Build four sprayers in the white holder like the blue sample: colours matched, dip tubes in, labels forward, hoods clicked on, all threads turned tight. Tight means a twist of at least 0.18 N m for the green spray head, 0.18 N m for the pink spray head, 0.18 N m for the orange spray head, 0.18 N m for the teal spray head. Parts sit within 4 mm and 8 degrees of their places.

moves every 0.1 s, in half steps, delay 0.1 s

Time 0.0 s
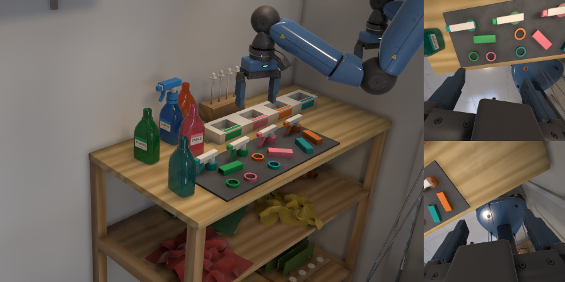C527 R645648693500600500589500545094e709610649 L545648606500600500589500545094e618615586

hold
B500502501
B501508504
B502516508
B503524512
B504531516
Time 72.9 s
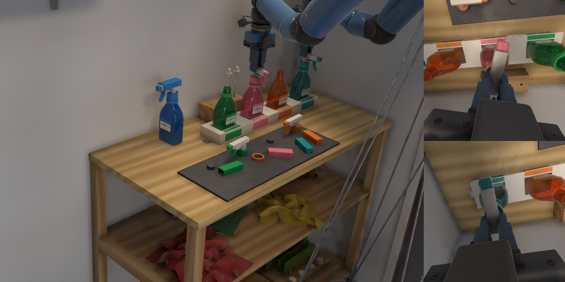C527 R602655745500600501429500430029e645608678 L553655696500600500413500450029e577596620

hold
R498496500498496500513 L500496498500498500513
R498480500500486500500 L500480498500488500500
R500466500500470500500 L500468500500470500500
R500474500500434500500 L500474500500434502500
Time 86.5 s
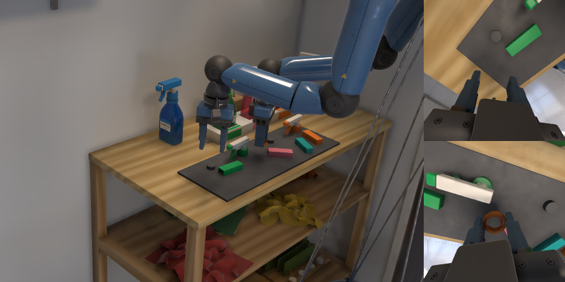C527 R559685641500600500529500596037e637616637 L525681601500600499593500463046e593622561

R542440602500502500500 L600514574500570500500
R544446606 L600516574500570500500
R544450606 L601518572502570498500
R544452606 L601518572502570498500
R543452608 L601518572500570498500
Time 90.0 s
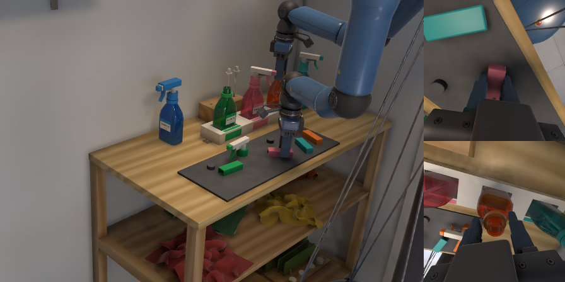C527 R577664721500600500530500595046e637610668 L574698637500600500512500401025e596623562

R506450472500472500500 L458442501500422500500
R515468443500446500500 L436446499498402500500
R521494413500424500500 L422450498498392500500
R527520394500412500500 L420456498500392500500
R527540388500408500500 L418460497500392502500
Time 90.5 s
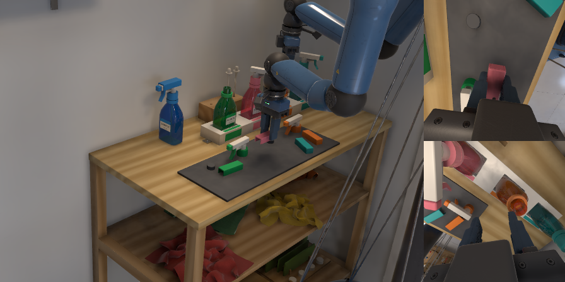C527 R582662700500600500469500595046e645616657 L555684636501600500588500452025e594622566

R527550392500406500500 L418464497500394502500
R524554396500406500500 L428470498500406500500
R524556396500406500500 L440476499498424500500
R524558396500406500500 L466486499498456502500
R526558398500406500500
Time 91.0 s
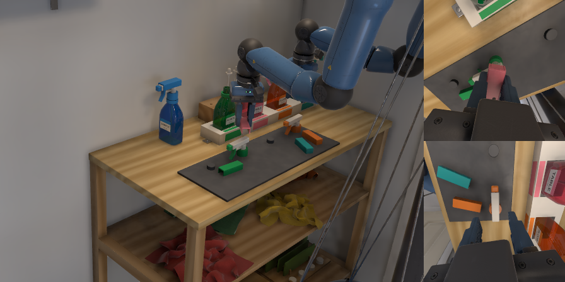C527 R588676674500600501410499543046e661622641 L540678636500600499599500516025e587621572

R526560400498406500500 L500498500500498500500
R524560404498410500500 L502498500
R518554421498424500500
R512544445500444500500
R506524472500470502500
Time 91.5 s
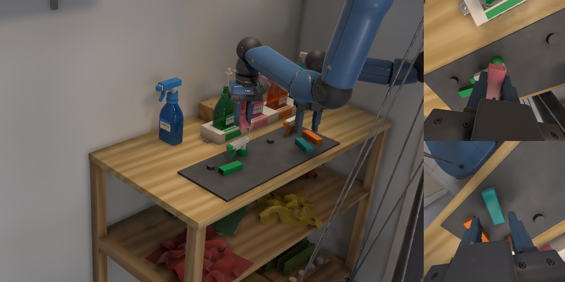C527 R594691650500600501406500466046e672623637 L540678636500600499599500517025e587621572

R503508490
R500500500498500500500
R498498500
hold
R500502500
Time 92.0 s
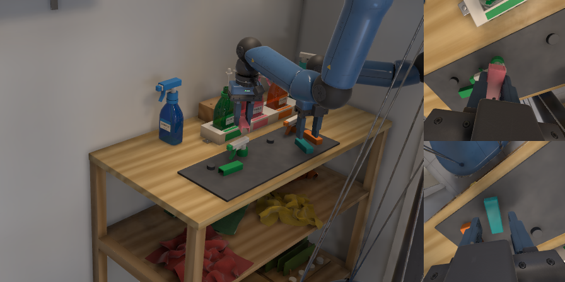C527 R594692650500600500406500465046e672623637 L540678636500600499599500517025e587621572

R502522502
R502542502
R502546500
R502538500500498500471
R500522500
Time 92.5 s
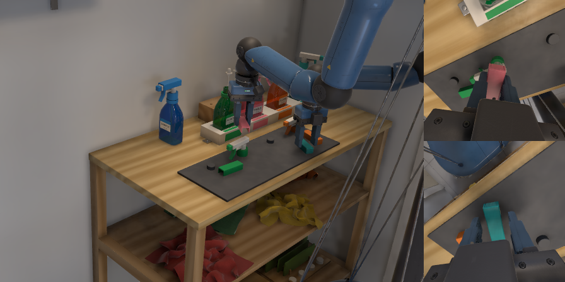C527 R594701650500600500407500464045e671623637 L540678636500600499599500517025e587621572

hold
hold
hold
hold
R502494500500504500500 L502498504500498500500
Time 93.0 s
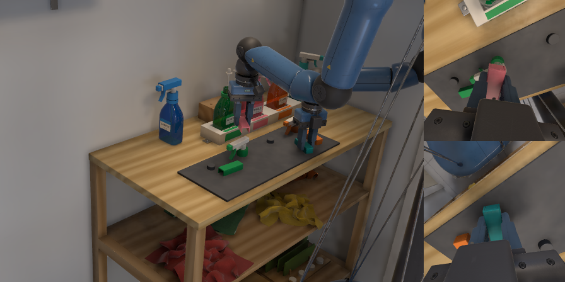C527 R594702650500600500406500465025e670623637 L540678636500600499599500517025e587621572

R502468506500516500490 L506484525500486500500
R503438518500530500500 L512466551500474500500
R504422550500550500500 L518448578502462500500
R506418581500566498500 L523438594502452500500
R508422599500574498500 L524436600500448500500
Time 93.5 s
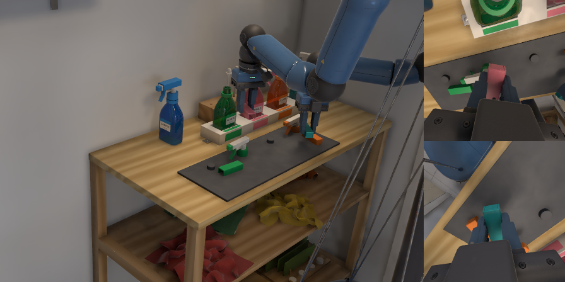C527 R595686660499600500400499500025e671623637 L543668652500600500590500544025e583618583

R509430607500576498500 L522436602500446500500
R507436611500576498500 L522436604502446500500
R507436613502574498500 L524440602502448498500
R509436615502574498500 L526446604500448498500
R509440613500574498500 L526454604500448500500
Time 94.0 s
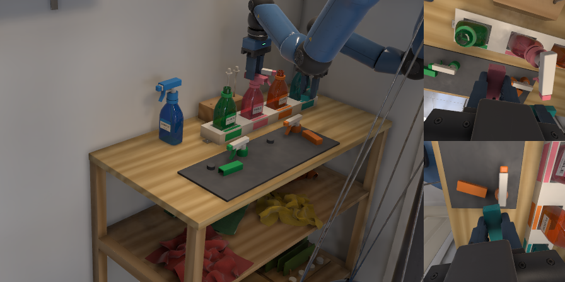C527 R597667690500600500424500565025e661622644 L550651680500600500557500582025e578607607

R509442615500576500500 L521474592502456500500
R509444615502574500500 L516494570502468500500
R509446615502574498500 L509500537502482500500
R509446615500574498500
R509454617500574500500
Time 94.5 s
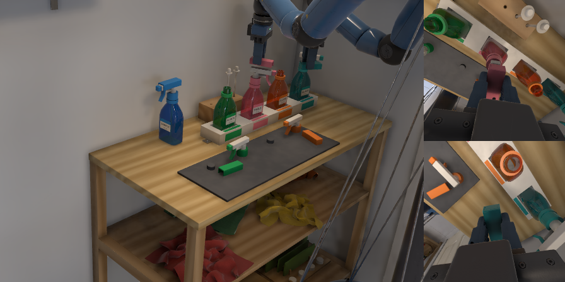C527 R600651725500600499493501600025e649616663 L554648696500600501535500594025e578597620

R511464615502572500500
R510482599502560500500
R510498577502546500500
R507502543502524500500
hold
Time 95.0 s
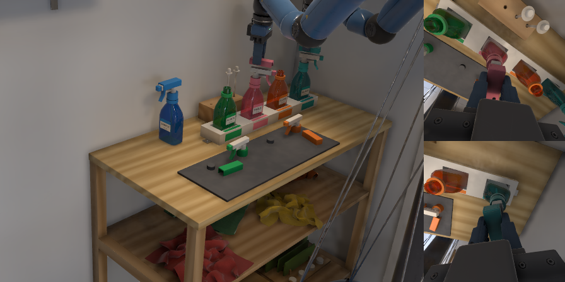C527 R602648746500600500535500594025e644607680 L554648696500600500535500594025e578597619

hold
R498498496500500500500
hold
L500502502
L498512504
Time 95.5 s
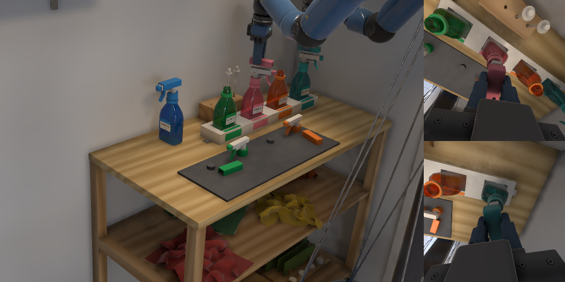C527 R602648745500600500535500594025e644607680 L553649696500600501535500594025e578597620

L496520504498500500500
L496520502
L498516500
L502512498
L504510496
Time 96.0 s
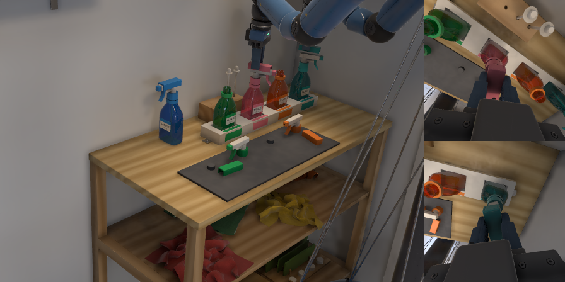C527 R602648745500600500535500594025e644607680 L553653696500600500535500594025e577596620

L504516498
L502522500
L502524498
L500534496
L500534500
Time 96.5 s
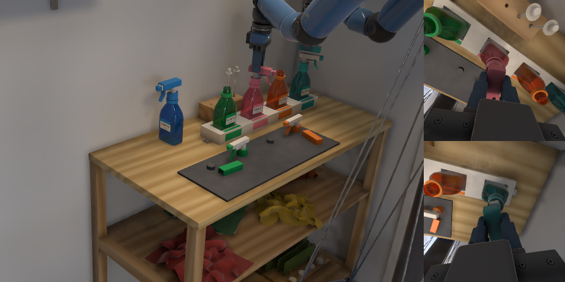C527 R603647744499600500535500594025e644607680 L553655696500600500535500594025e577595621

L500532500
L500520500
L500506498
L500496498500504500500
L500490500500508500500
